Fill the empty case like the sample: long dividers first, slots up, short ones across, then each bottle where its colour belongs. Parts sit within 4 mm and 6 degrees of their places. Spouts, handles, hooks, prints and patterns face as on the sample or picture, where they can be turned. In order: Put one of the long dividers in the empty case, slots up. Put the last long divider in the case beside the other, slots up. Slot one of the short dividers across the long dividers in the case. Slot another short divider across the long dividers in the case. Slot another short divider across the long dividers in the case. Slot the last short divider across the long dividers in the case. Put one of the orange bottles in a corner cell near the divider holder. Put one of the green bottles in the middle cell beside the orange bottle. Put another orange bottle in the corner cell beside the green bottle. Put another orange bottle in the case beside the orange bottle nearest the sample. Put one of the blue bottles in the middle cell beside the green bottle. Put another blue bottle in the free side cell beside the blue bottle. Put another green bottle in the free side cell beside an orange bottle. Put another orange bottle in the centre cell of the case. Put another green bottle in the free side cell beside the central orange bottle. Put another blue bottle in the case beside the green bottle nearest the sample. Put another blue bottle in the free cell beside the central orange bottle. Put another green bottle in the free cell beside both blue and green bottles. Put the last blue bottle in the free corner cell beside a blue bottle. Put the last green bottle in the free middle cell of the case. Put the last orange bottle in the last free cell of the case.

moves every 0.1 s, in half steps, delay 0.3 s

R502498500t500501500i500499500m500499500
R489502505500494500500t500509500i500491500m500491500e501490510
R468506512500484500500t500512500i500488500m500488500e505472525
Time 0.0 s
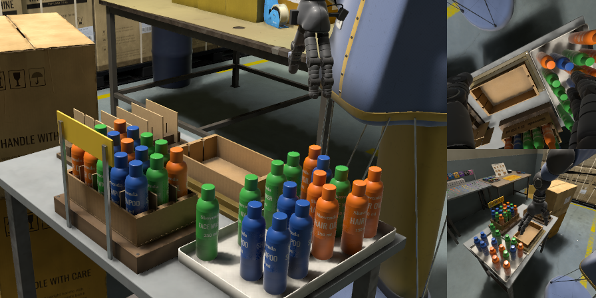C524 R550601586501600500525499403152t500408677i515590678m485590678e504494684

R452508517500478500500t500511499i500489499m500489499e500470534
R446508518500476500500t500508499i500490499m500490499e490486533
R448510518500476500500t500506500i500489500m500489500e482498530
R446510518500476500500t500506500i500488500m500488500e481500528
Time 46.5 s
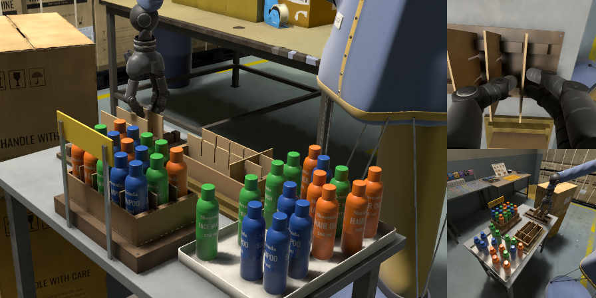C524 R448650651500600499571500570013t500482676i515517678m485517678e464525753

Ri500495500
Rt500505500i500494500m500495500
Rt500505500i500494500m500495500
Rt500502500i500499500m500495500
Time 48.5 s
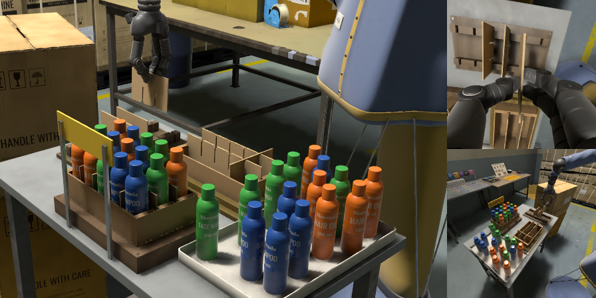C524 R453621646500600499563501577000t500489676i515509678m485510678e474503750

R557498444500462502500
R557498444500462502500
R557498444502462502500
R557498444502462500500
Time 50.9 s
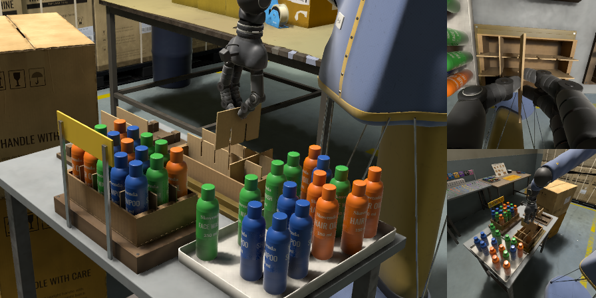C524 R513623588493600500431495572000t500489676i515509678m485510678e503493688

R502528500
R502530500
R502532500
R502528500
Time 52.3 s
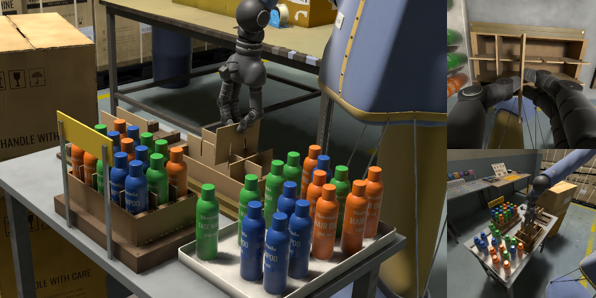C524 R513632588493600500431496572000t500489676i515509678m485510678e500499686

hold
R502504500500502502500
R502508500
R504508502500500500500
R504504504502500498500
R502504502505500494500
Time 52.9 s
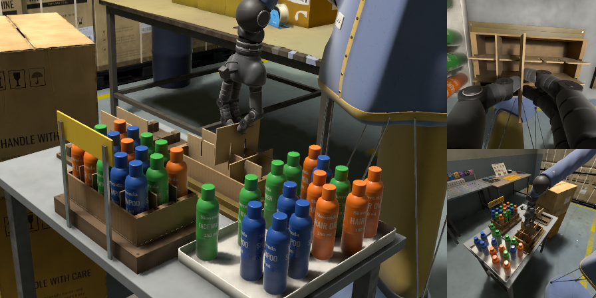C524 R513633588493600500431495572000t500489676i515509678m485510678e500499686

R500504498505500494500
R498506498505500494500
R500508500
R502506500
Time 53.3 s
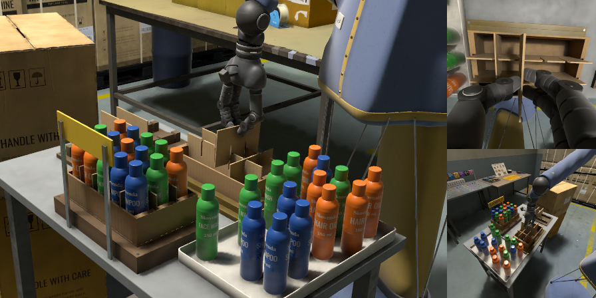C524 R513634588494600501431495572000t500489676i515509678m485510678e499500685

hold
hold
R502504500
R500512498502500498500
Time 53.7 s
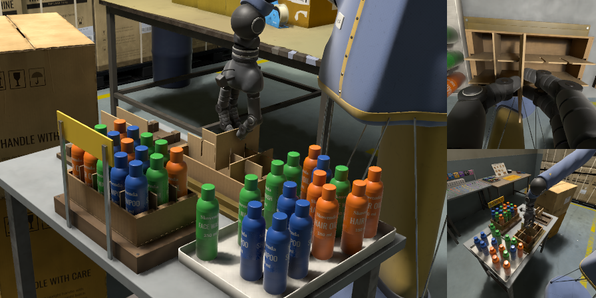C524 R513636588497600503431495572000t500489676i515509678m485510678e499502684

R498516498
R498518498
R500518500
R502518500
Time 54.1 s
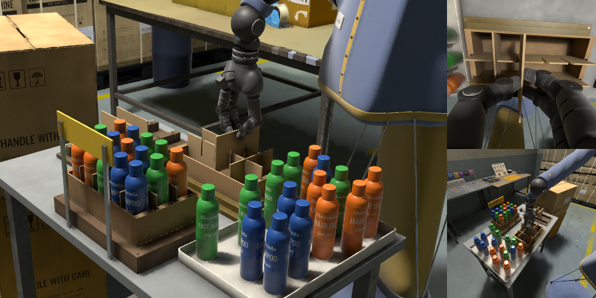C524 R513637588497600504431495572000t500489676i515509678m485510678e499503683

hold
R502504500
hold
hold
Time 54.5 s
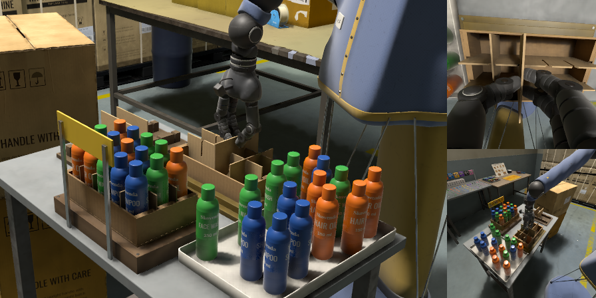C524 R512641587498600504431495572000t500489676i515509678m485510678e498505681

R502496502t500510496i500491496m500491496
Rt500504499i500496499m500496499
R502494500t500499500i500501500m500501500
Rt500498500i500502500m500502500
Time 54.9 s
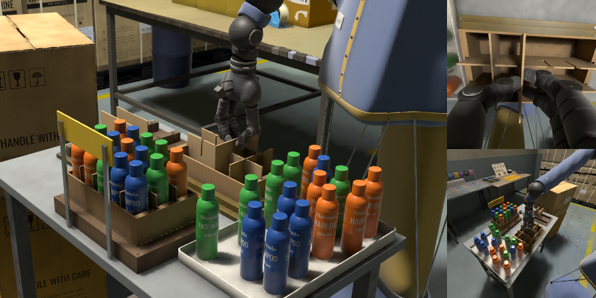C524 R512642587498600504431495572000t500489676i515509678m485510678e498506681

R502494500t500497500i500503500m500503500
Rt500496500i500504500m500504500
Rt500496500i500505500m500505500
R502494500
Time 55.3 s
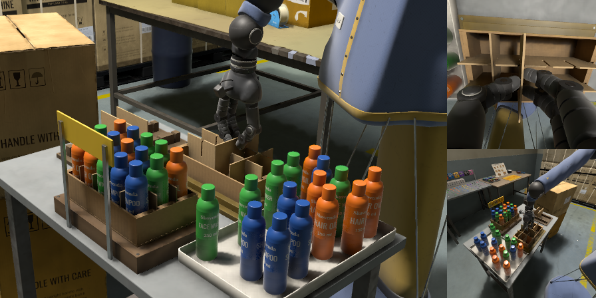C524 R512642587498600504431495572001t500487676i515511678m485511678e498506681

R502482502498500498500t500498500
R502470502494500497500
R500466502492498497500i500501500
R500470502494498495500
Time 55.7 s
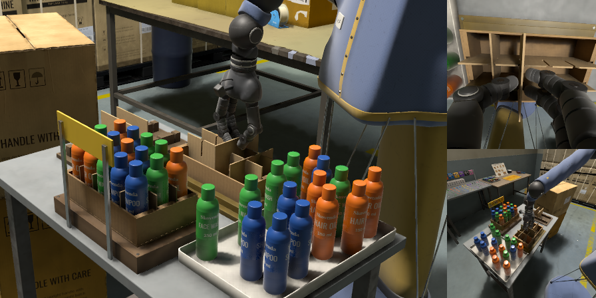C524 R512641587498600504431495572010t500483676i515516678m485516678e498505681

R502482500
hold
R502498498
hold
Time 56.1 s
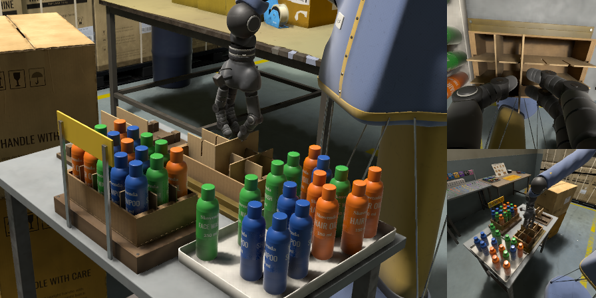C524 R512635587500600500430500572012t500482676i515517678m485517678e496503687

Rt500504500i500495500m500496500
R502498502m500495500
R502500502t500504500i500494500m500495500
Rt500504500i500494500m500495500
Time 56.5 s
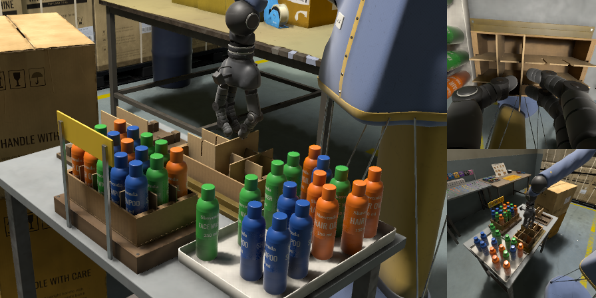C524 R512635587501600500430500571012t500482676i515517678m485517678e496503687

R502500500t500504500i500494500m500495500
R502500502t500504500m500495500
R500502504t500501500i500498499m500499500
R500506504t500504498i500496498m500497498
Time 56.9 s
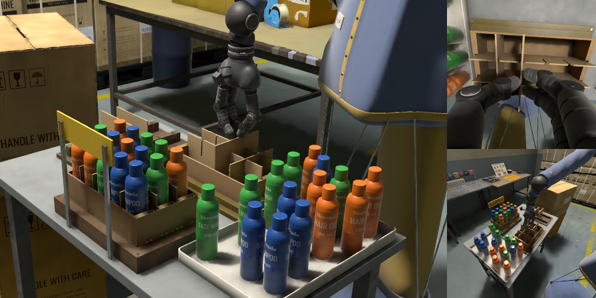C524 R512635587501600500430500571002t500487676i515511678m485511678e496503687

R502512504498500500500t500508496i500493497m500493497
R502520502t500512495i500490496m500490496
R502526500m500492497
R502528500t500506498i500495498m500496499
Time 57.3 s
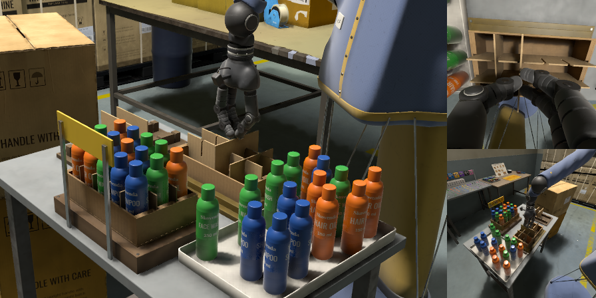C524 R512636588501600500430500571000t500490676i515506678m485507678e495503687

R502528500t500502500i500498500m500499500e499512490
R502526500t500501500e499512490
R502522500t500502499e495516491
R502512500t500503499i500497499e494514495
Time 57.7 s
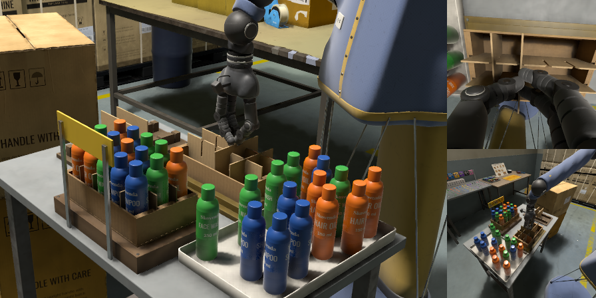C524 R512641588501600499430501571000t500493675i515504677m485505677e493507687

Re496510496
hold
hold
R502474500
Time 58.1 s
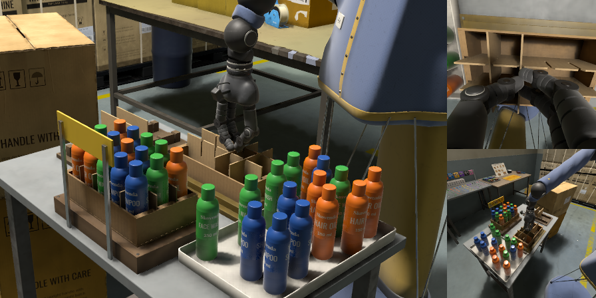C524 R512644588501600499430501572000t500492675i515505678m485505677e493508685

R500444504500502502500t500499500i500501500m500501500
R486436513500516502500t500494500i500507500m500507500
R473448525500530500500t500490501i500512500m500511501
R458468535500536498500t500491501m500510501
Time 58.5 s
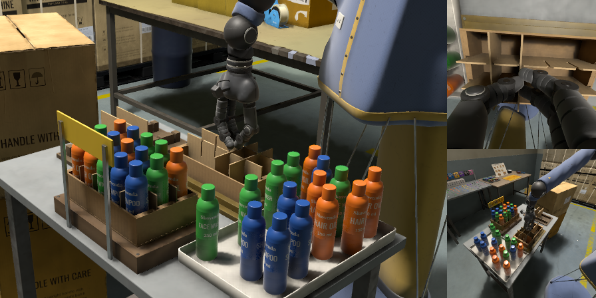C524 R512641588501600499430501572000t500492676i515505678m485505677e494507686

R447480542502536500500
R442486546502536500500
R442488546500536500500
R440492549500536500500
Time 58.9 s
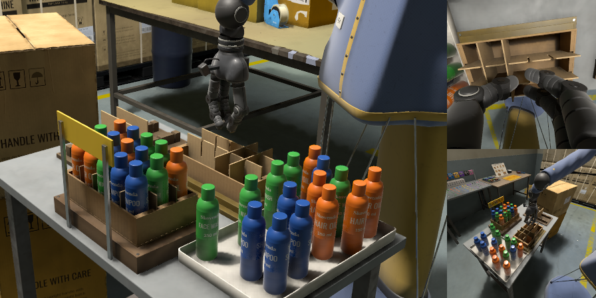C524 R504632594501600499447501585010t500483677i515515678m485515678e491502694

R438494549500536500500
R436496551502536500500
R436496551502536500500
R436496549500536502500e478508550
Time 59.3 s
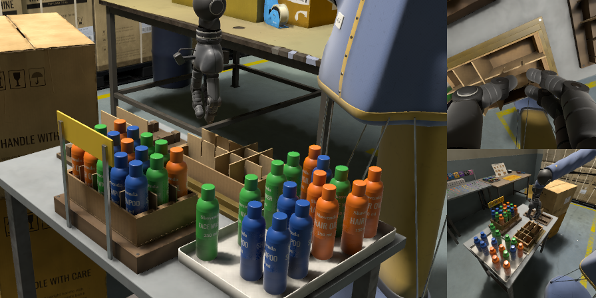C524 R491630604501600499471501596012t500482677i515517678m485517678e485504705

R436498549500536502500
R434498551502536500500
R434500553502536500500
R436500549500536502500
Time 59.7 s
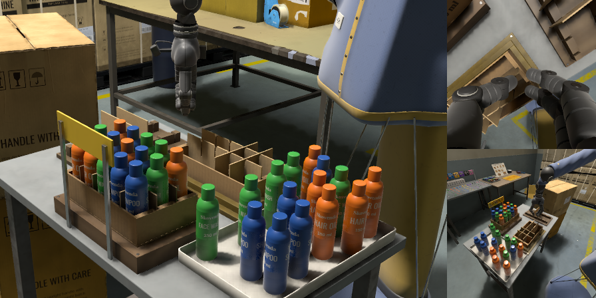C524 R477630614501600499497501600012t500482677i515517678m485517678e479505717

R438500549500536502500
R438502549502536500500
R440504545502536500500
R441508543500536500500
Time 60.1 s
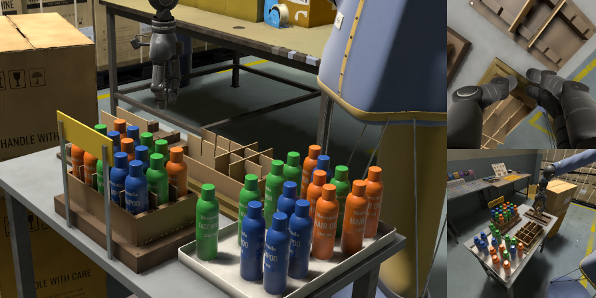C524 R462630625501600499523501597012t500482677i515517678m485517678e474508728

R445510542500536502500e486520533
R449514540502536502500e487520527
R456520535502536502500e486526520
R467528526500532500500
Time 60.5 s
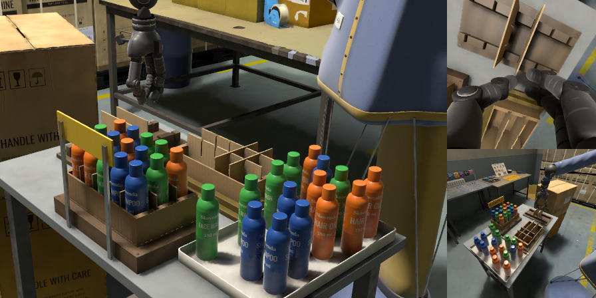C524 R449632635501600499548501588012t500482677i515517678m485517678e471512737

R478532518500526500500
R491520507500516502500
hold
hold
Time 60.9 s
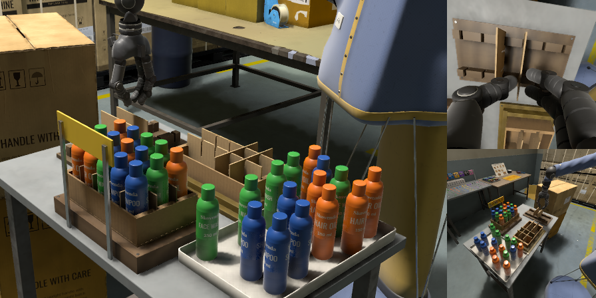C524 R440637642501600499568500573012t500482677i515517678m485517678e468517743

hold
hold
hold
R502498496
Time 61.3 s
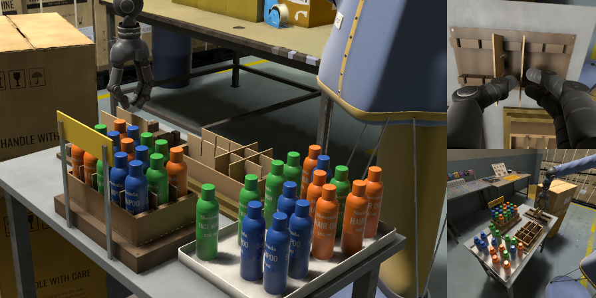C524 R439639642500600499572501570012t500482677i515517678m485517678e467519744

hold
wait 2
R502518500
R502540500
R502548498502500498500
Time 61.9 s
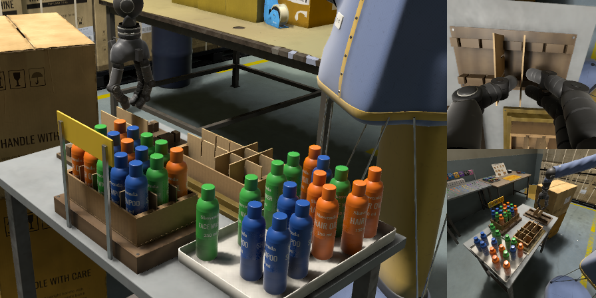C524 R439639642500600499572501570012t500482677i515517678m485517678e467519744

R502540498
R504522498
hold
R504498498
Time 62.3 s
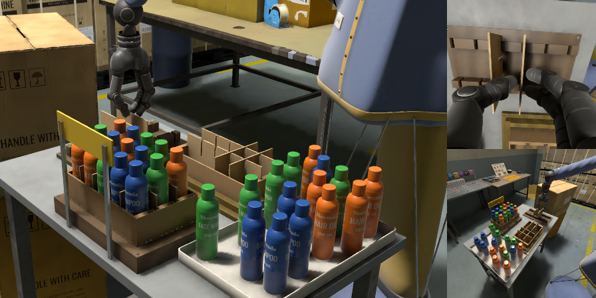C524 R439646642501600499572500570012t500482677i515517678m485517678e465524743

hold
hold
hold
Rt500505500i500496500m500495500
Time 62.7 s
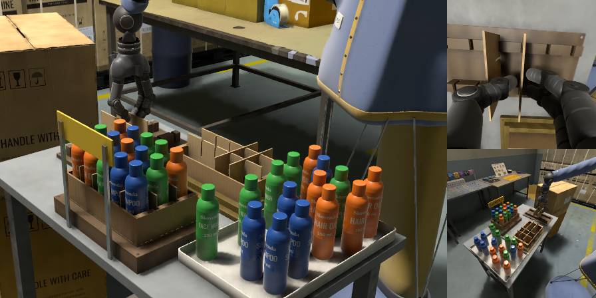C524 R439649642501600500572500570012t500482677i515517678m485517678e464525742

hold
Rt500505500i500495500m500494500
Rt500505500i500495500m500494500
Rt500505500i500495500m500494500
Rt500501500i500495500m500499500
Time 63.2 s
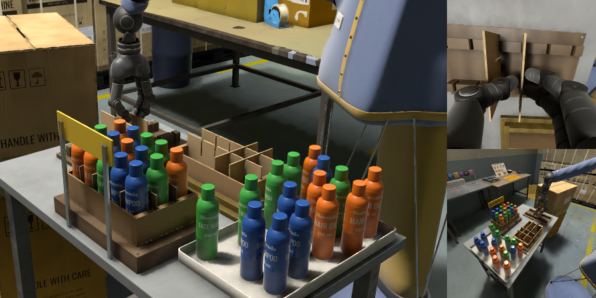C524 R439649642501600500572500570006t500485677i515514678m485514678e464526742

Rt500504498i500498499m500496498
Rt500509495i500495497m500493496
Rt500514493i500492495m500489495
Ri500491496m500489495
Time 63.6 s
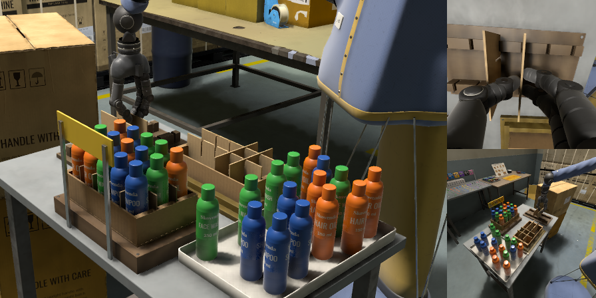C524 R439649642501600500572500570000t500487677i515510679m485510679e464526742

R502480498t500513494
R502450498
R502420498e517454506
R502400498e523442507
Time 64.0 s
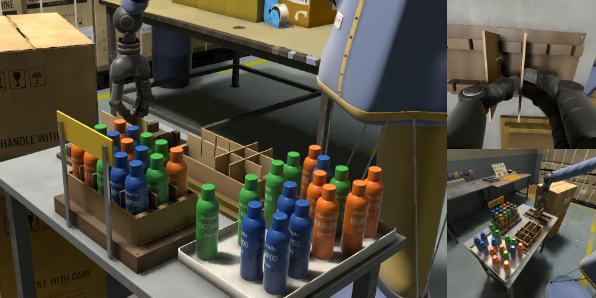C524 R439649642501600500572499570000t500489676i515510677m485509678e464526742

R509396495500496502500e526442503
R520406486500490502500
R533432476500480500500
R544464465502470500500
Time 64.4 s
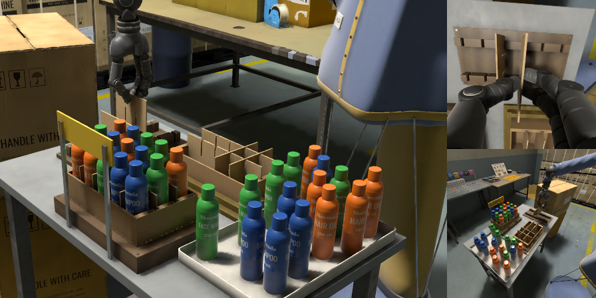C524 R439632642500600499571500570000t500489676i515510678m485509678e468517743

R553488462502464500500
R557496460502462502500
R557496460500460502500
R559498459500460502500
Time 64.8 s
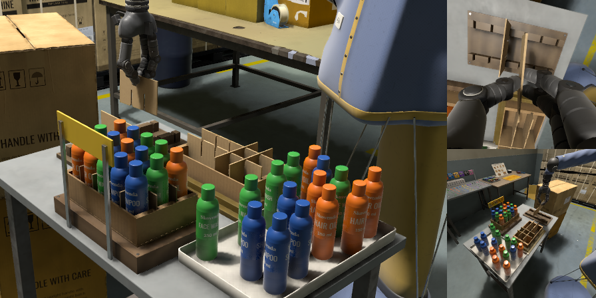C524 R447621637500600500558501581000t500489676i515510678m485509678e473507741

R557498460502462502500e515486461
R557498460502464500500e517484460
R557496458500462500500
R557498460500462502500
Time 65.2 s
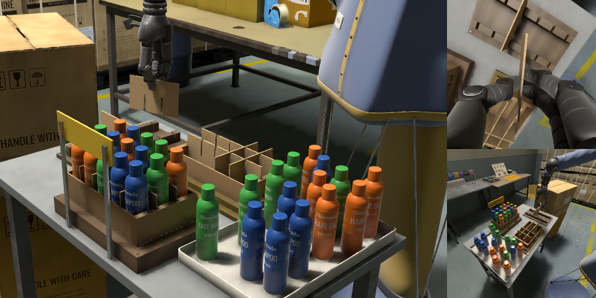C524 R458621629498600500533501594000t500489676i515510678m485509678e475504735

R557498460502462502500
R557498460502462500500
R557498460502462500500
R557498460502462502500
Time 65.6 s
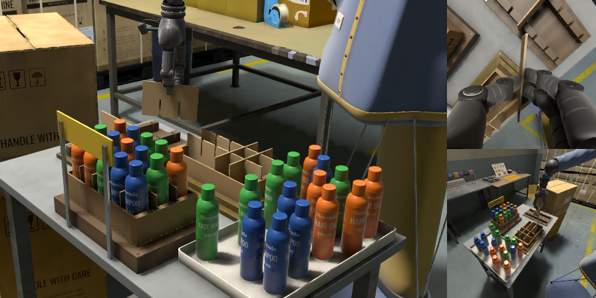C524 R470620621496600499506501600000t500489676i515510678m485509678e480500727

R557498460502462502500
R557498458500462500500
R555498460500464500500
R555498460502462502500e532484453
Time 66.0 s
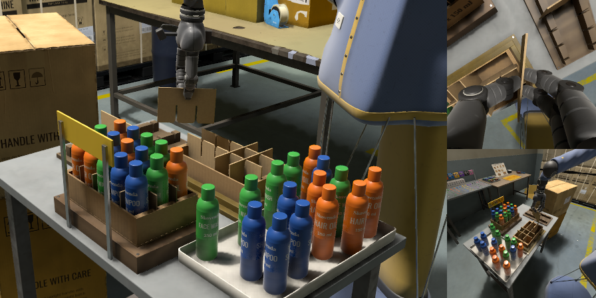C524 R482621613495600500478499597000t500489676i515510678m485509678e484497717

R557498460502462502500
R559498460502462502500
R554502464502466500500
R546508467502470500500
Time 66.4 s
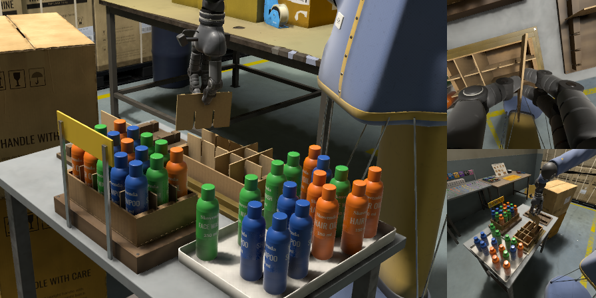C524 R493621604494600500452497587000t500489676i515510678m485509678e490494708

R533510478502478500500
R515504490
hold
hold
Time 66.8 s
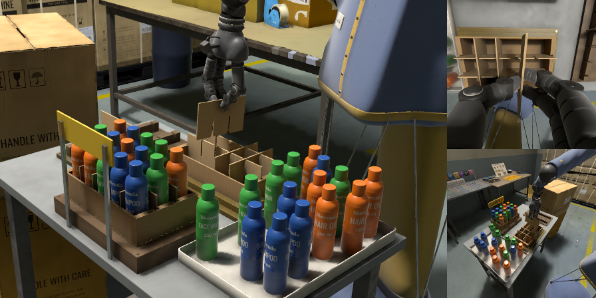C524 R503622597493600500432496574000t500489676i515510678m485509678e496492699

hold
hold
R504510500498496500500
R504522500498494500500
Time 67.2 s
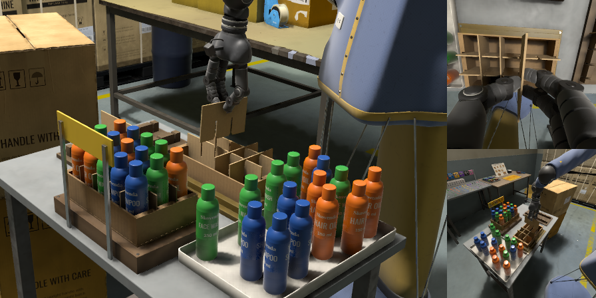C524 R504622597493600500431495572000t500489676i515510678m485509678e497492698

R502530502
R500532500500498500500
R502532500
R502528500
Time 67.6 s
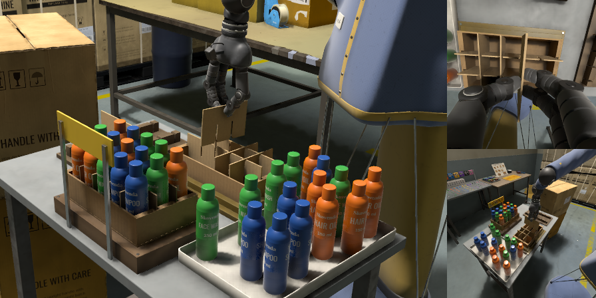C524 R505625597494600499429496570000t500489676i515510678m485509678e496493698

R502516500
hold
hold
Ri500490496
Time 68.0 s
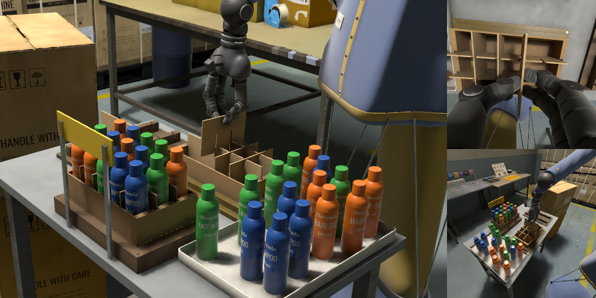C524 R504632597494600499429496570000t500489676i515510678m485509678e494497696

R502500498
R502504498
R502510500
R504508502
R506506503500500498500
